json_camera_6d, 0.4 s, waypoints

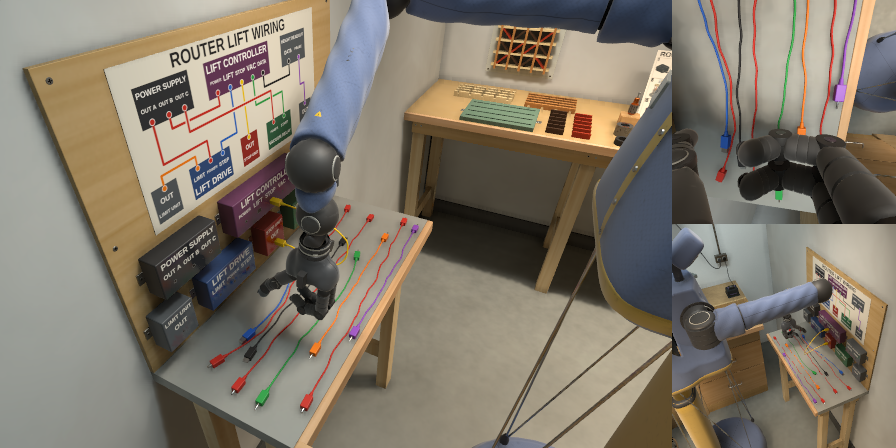R -59 194 909, -10 80 59, 88 34 -32, 67, tips 0 -115 162, 15 -25 119, -15 -25 119. Base. Camera 768, 0 -81 -58
{"arm": {"position": [-0.059, 0.194, 0.909], "rotation": [0.457, -0.487, 0.745, 0.884, 0.342, -0.319], "gripper": 0.067, "thumb": [0.000, -0.115, 0.162], "index": [0.015, -0.025, 0.119], "middle": [-0.015, -0.025, 0.119]}, "base": [0.000, 0.000, 0.000]}

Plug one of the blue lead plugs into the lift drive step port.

{"arm": {"position": [-0.059, 0.194, 0.909], "rotation": [0.450, -0.499, 0.740, 0.888, 0.335, -0.315], "gripper": 0.111, "thumb": [0.000, -0.075, 0.176], "index": [0.015, 0.068, 0.179], "middle": [-0.015, 0.068, 0.179]}, "base": [0.000, 0.000, 0.000]}
